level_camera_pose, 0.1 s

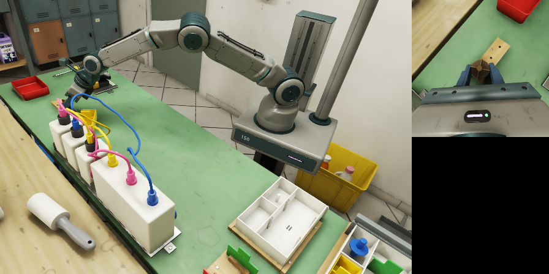R -467 606 906, -60 80 0, 2 1 100, 41. Camera 1502, 6 62 78, 100 -9 0
R383651477440580500502501600041

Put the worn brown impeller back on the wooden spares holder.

R383652477440579493488500599038
